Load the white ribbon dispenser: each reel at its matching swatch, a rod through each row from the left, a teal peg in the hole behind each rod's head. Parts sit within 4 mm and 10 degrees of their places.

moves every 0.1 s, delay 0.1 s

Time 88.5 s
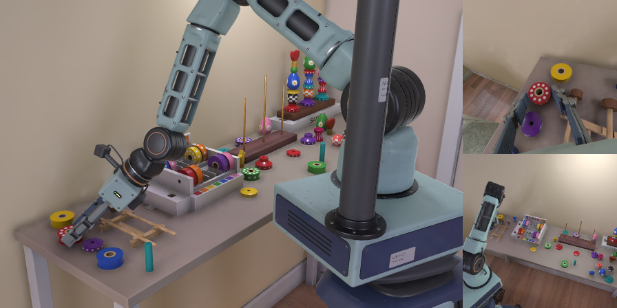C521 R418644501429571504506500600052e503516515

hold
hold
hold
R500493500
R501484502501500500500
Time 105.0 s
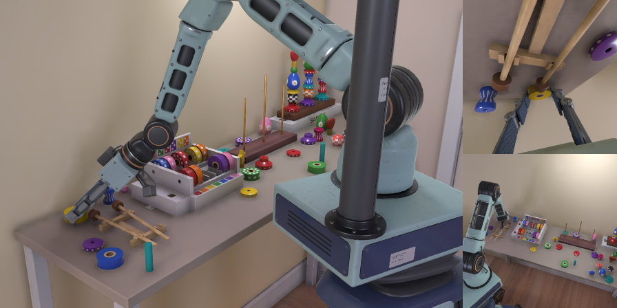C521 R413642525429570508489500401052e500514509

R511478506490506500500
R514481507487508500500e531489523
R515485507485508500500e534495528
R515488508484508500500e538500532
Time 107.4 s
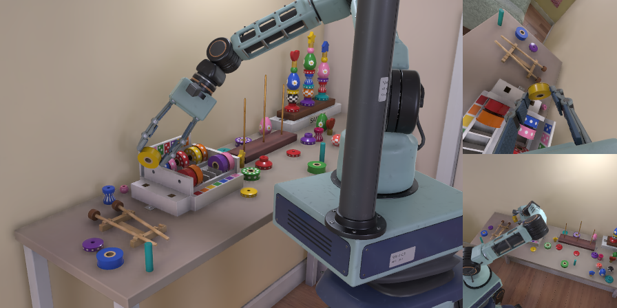C521 R456615547442575467420440503052e573524547

R518494508487509493500e507501499
R518495508487510492500
R518495508487510492500
R518496509487509491500
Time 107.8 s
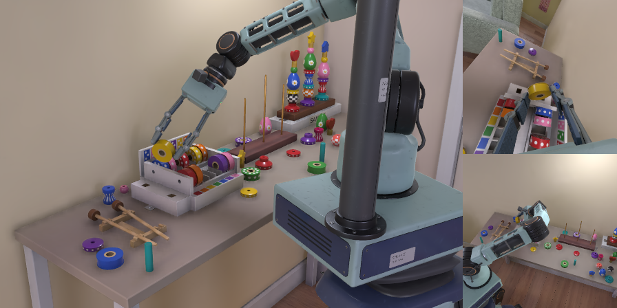C521 R463612550445574461416451524052e575523546

R519497508487509491500
R519497508487509491500
R519498508488510491500
R519500508488509490500
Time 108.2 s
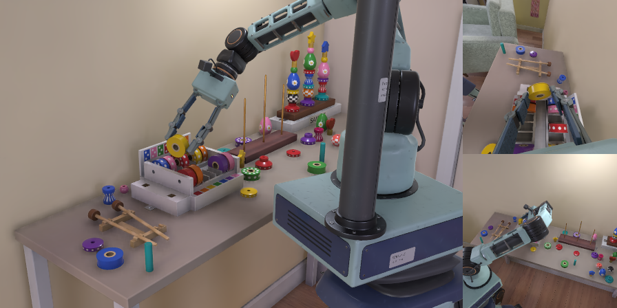C521 R472611555450573454416472546052e576522545

R519502508488509490500e499503502
R517507508489509491500e499507504
R516513507490508491500e498510505
R510522504493505494500
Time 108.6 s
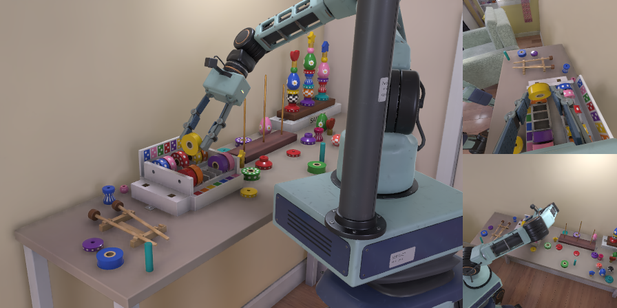C521 R480612558453572449420491560052e576523546

R505529502497502497500
R501524501
R500514500
R500507500
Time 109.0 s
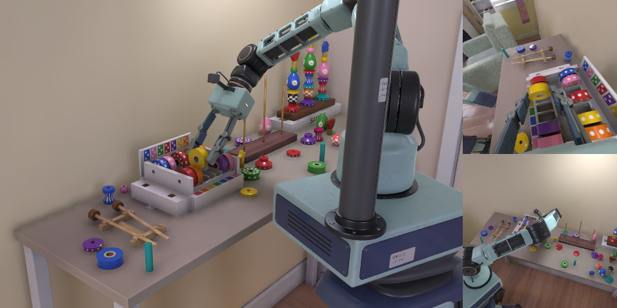C521 R482623559455571446423500564052e574530549

R500504500500500500500
hold
hold
R500500500
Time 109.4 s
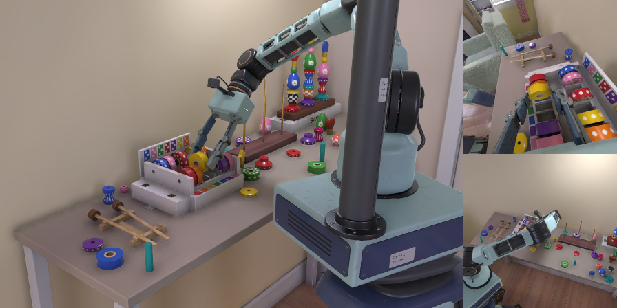C521 R482624559455571446423500564052e574531549

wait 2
R500503500
R501508500
R501512500499501500500
R500514500
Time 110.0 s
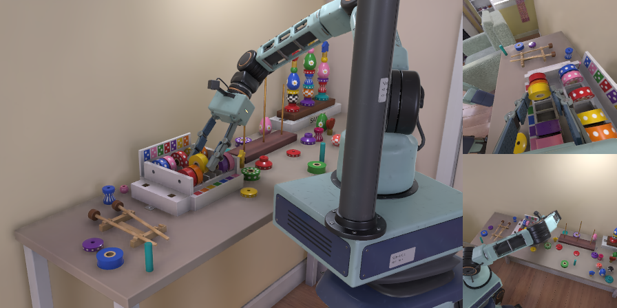C521 R483627559455571446423500564052e573533550

R500512500500500500500
R500508500501500500510
R500503500500500500505
R500501500500500500500
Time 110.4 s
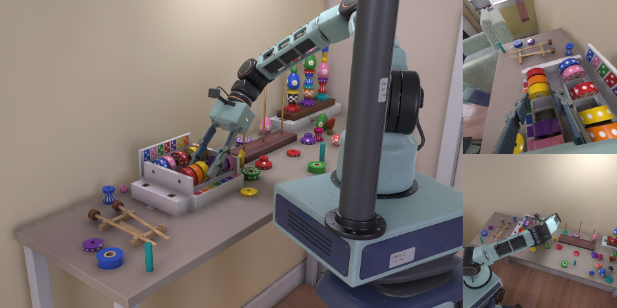C521 R483631559455571446423500564056e573535551

R500500501
R500499500
R500493500
R500485500
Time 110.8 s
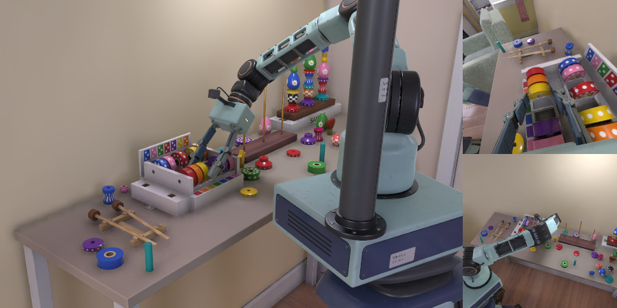C521 R483631559455571446423500564057e573535551

R499477498e504487495
R496473492e504483493
R488479478500501500500e501480492
R481488465500502500510e499481492
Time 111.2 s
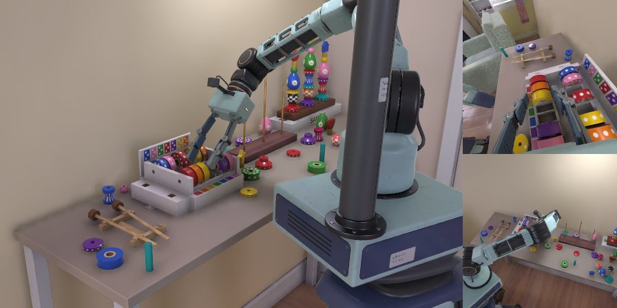C521 R482622558454571446423500564057e574529549

R477496458500502500500e496485494
R476501456500502500500
R475505455500503500500
R475507455500503500500
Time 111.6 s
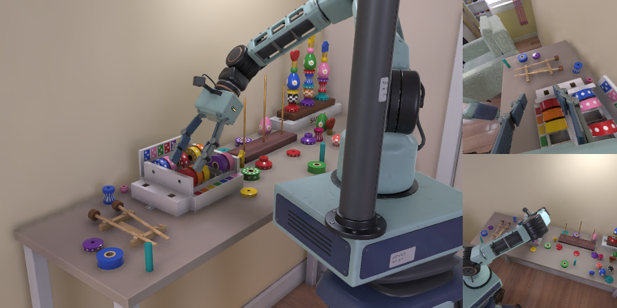C521 R472620538453571448426500567067e571520545

R475507455500503500500
R475507455
R476507456499502500500e482500501
R476507456499503500500
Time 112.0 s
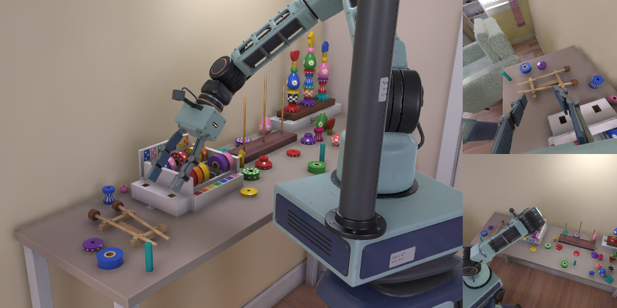C521 R462623520451571450428500570067e564518544

R476507456500503501500
R476508455501503501500
R476510456500503500500
R476512457500503500500
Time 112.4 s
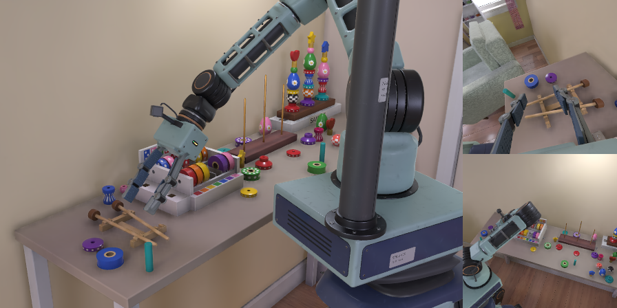C521 R452626500449571452431500573067e553518544

R479516464
R484518470500501500500
R491515483
R497511493500501500500
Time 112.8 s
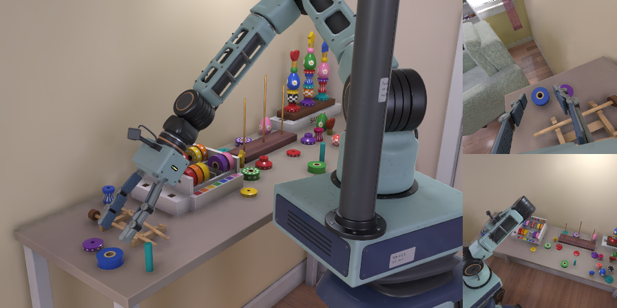C521 R443633483448571453433500575067e538522542

R499506499
R500503499
hold
R500501500
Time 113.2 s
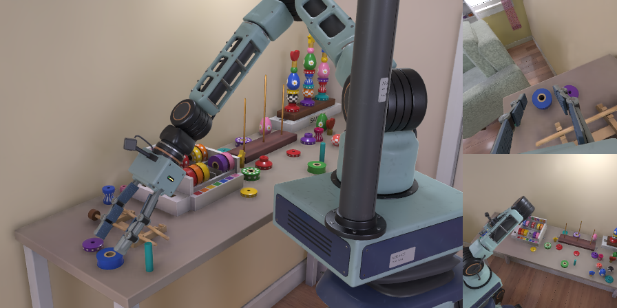C521 R442636481447571454434500575067e535525543

hold
hold
hold
R500505500
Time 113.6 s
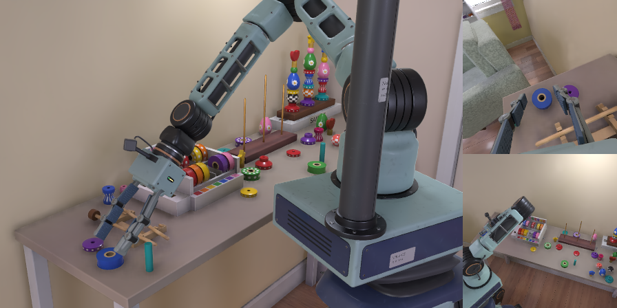C521 R442636481447571454434500575067e535525543

R500510500
R500513501
R500513500
R500510500
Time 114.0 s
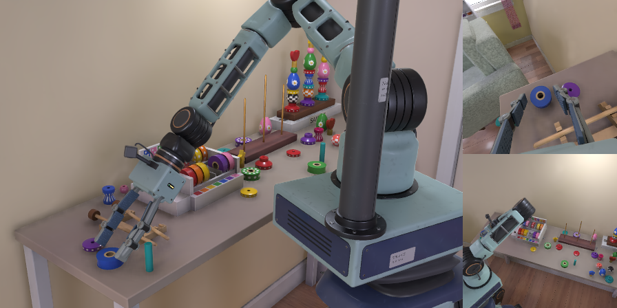C521 R442642481447571454434500575067e533530545

R500507500500501501479
hold
R500501501500500500500
hold
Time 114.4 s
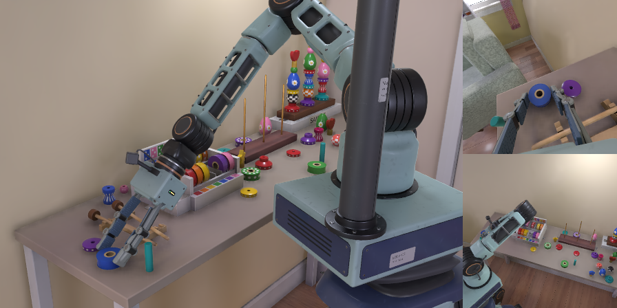C521 R442643481447571454434500576052e534532546

R500501500
hold
hold
R500494500
R501486501501500499500
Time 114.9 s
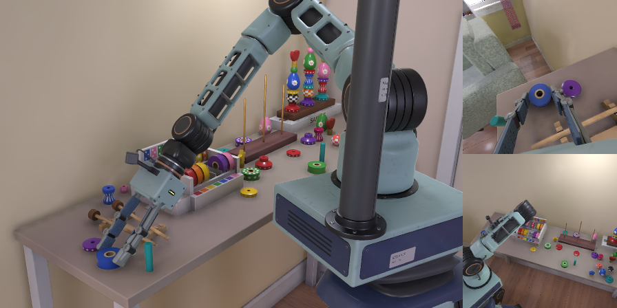C521 R442643481447571454434500575051e534531545

R504476507504499497500
R508470513507499494500
R512471520510499491500
R514476525512500489500
